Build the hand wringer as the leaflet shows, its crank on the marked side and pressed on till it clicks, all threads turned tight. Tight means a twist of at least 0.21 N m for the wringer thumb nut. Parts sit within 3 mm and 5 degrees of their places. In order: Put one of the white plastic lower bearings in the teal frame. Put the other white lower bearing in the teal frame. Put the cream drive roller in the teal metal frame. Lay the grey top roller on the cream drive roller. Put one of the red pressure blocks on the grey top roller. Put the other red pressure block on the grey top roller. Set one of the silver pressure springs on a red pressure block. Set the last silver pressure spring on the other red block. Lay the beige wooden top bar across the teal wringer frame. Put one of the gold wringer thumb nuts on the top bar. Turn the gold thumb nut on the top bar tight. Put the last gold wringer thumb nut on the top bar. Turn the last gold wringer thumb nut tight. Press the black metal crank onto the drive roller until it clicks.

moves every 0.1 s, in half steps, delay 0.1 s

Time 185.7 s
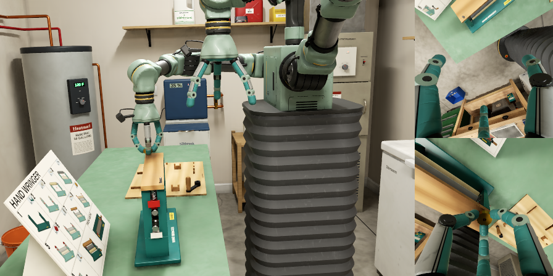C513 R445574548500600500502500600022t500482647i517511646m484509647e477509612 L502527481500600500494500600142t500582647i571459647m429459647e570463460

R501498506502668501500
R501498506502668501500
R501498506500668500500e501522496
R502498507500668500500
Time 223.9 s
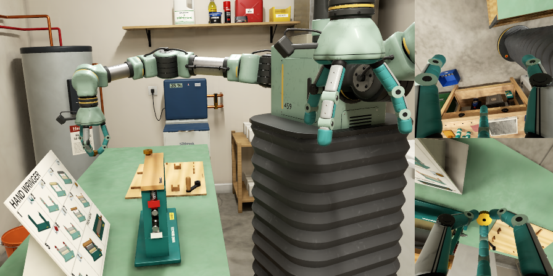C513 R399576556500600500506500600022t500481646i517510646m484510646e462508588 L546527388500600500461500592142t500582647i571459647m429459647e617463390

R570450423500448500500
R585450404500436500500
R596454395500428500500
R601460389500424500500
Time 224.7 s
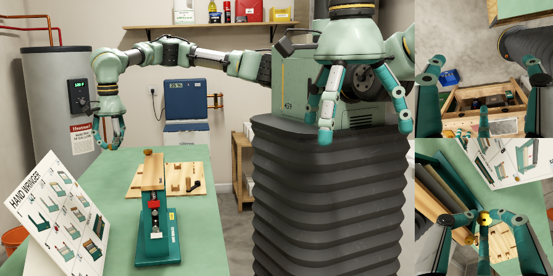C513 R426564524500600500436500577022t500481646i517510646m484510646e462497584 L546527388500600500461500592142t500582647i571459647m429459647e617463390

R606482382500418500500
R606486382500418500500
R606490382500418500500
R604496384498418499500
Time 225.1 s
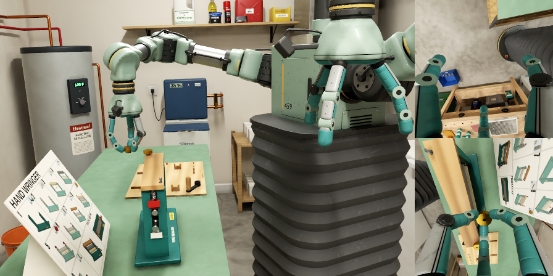C513 R440562507500600500412500547022t500481646i517510646m484510646e461494576 L546527388500600500461500592142t500582647i571459647m429459647e617463390

R603500385498420499500
R597508393498426499500
R587514406500434500500
R568520429500448500500
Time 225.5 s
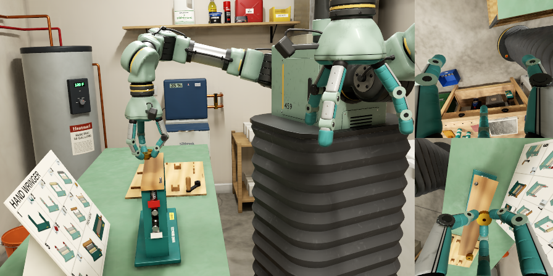C513 R457563487500600500400500503022t500481646i517510646m484510646e460493557 L546527388500600500461500592142t500582647i571459647m429459647e617463390

R548522451498464499500
R529518474498478499500
R516512487
hold
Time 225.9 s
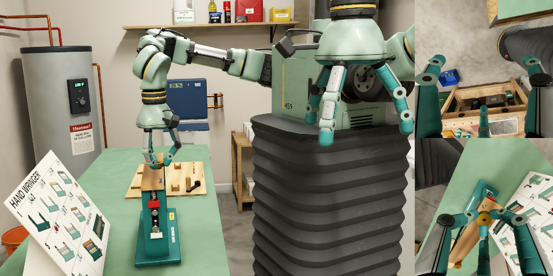C513 R463566481500600500401500486022t500481646i517510646m484510646e460494550 L546527388500600500461500592142t500582647i571459647m429459647e617463390

hold
hold
hold
hold
hold
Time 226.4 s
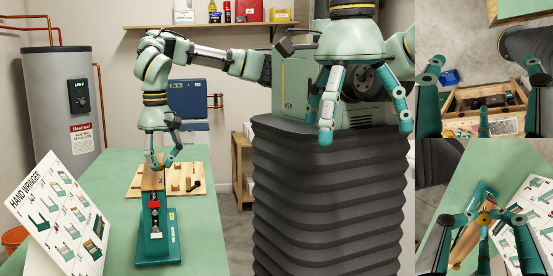C513 R464567480500600500401500486022t500481646i517510646m484510646e460494550 L546527388500600500461500592142t500582647i571459647m429459647e617463390

R499498504
hold
hold
hold
hold
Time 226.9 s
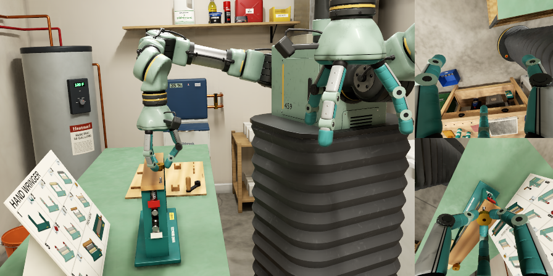C513 R463567480500600500401500486022t500481646i517510646m484510646e460495550 L546527388500600500461500592142t500582647i571459647m429459647e617463390

R503500503i485493493m513494494
R505502504
R505508504499498502500
R503510503
R503512503
R503514503
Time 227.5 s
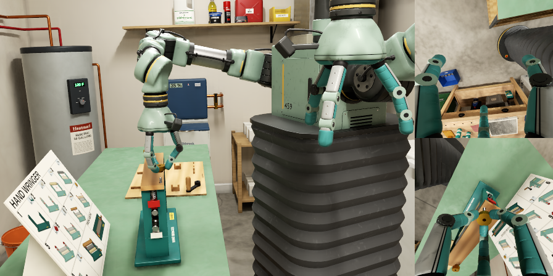C513 R464568480500600500401500485022t500481646i517510646m483510646e460495550 L546527388500600500461500592142t500582647i571459647m429459647e617463390

R503514503
R502512504
R502510504
R502508504
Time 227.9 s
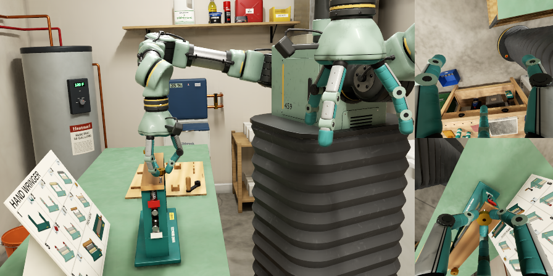C513 R464571480500600500401500485022t500481646i517510646m483510646e459497550 L546527388500600500461500592142t500582647i571459647m429459647e617463390

R500508503
R500508503
R500510503
R502510504
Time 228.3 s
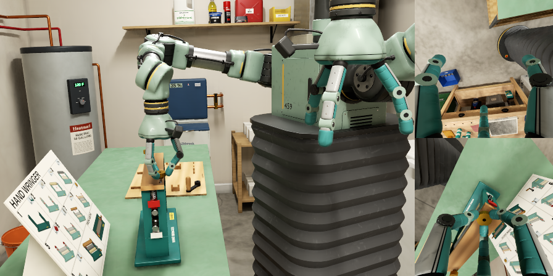C513 R464572480500600500401500485022t500481646i517510646m483510646e459498549 L546527388500600500461500592142t500582647i571459647m429459647e617463390

R502510504
hold
hold
hold
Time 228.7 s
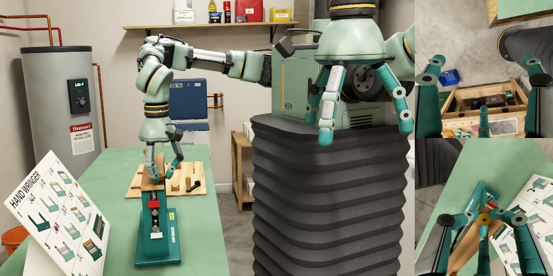C513 R464574480500600500401500485022t500481646i517510646m484510646e459499549 L546527388500600500461500592142t500582647i571459647m429459647e617463390

hold
R500498503500548500500
R500498503500594500500
R502498501500632500500t501507497i487494494m511495495
R502498501500648500500t501505498i489495495m509496496
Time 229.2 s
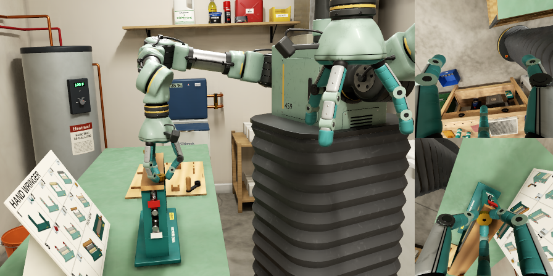C513 R464574480500600500401500512022t500481646i517510646m484510646e459500549 L546527388500600500461500592142t500582647i571459647m429459647e617463390

R500498503500654500500t501506498i487494494m510495496
R500498503500656500500t501508497i486493493m512495495
R500500503500656500500t501509496i484493492m513494494
R500500503500656500500t501510496e496536499
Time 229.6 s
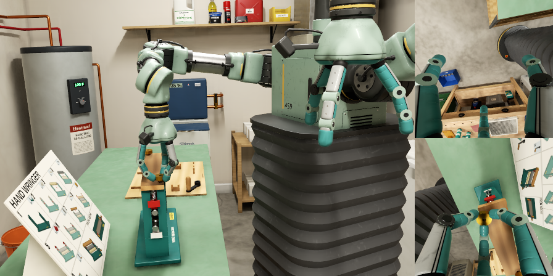C513 R464574480500600500432500574022t500480646i517509646m484510646e458503550 L546527388500600500461500592142t500582647i571459647m429459647e617463390

R500500503500656500500t501509496
R500498503500658500500i485494493
R500498503500658500500
R500500503500658500500
